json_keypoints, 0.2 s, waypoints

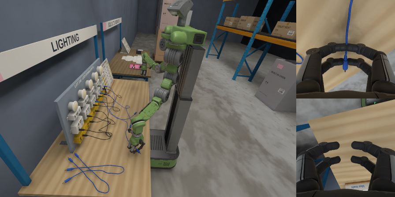R 272 -484 919, 0 0 -100, 18 98 0, 22, tips 18 -19 131, 18 19 131, -18 19 131, -18 -20 131. L 294 542 808, 1 0 -100, -75 -66 -1, 0, tips 18 6 129, 18 -4 129, -18 -11 129, -18 11 129. Base. Camera 293 1166 1636, -6 -84 -54, -100 1 10
{"right": {"points": [271.4, -484.0, 1039.0, 267.8, -504.6, 918.9, 275.4, -462.9, 919.0], "thumb": [18.4, -19.2, 130.8], "index": [18.4, 19.2, 130.7], "middle": [-18.4, 18.9, 130.9], "ring": [-18.4, -19.6, 130.7]}, "left": {"points": [292.9, 542.0, 928.3, 286.2, 535.7, 808.2, 301.1, 549.0, 808.3], "thumb": [18.2, 6.0, 129.2], "index": [18.4, -3.8, 129.1], "middle": [-18.4, -10.9, 128.6], "ring": [-18.4, 11.1, 128.9]}, "base": [0.0, 0.0, 0.000]}

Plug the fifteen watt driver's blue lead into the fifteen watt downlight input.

{"right": {"points": [271.3, -483.5, 1039.3, 267.8, -504.0, 919.3, 275.4, -462.3, 919.4], "thumb": [18.4, -19.5, 130.6], "index": [18.4, 19.4, 130.7], "middle": [-18.4, 19.5, 130.8], "ring": [-18.4, -19.5, 130.9]}, "left": {"points": [323.7, 522.5, 998.3, 314.9, 517.1, 878.3, 332.2, 527.2, 878.3], "thumb": [18.3, -6.8, 119.7], "index": [18.4, 16.4, 113.8], "middle": [-18.4, 8.9, 115.8], "ring": [-18.4, -9.4, 115.9]}, "base": [-0.1, -0.5, 0.000]}
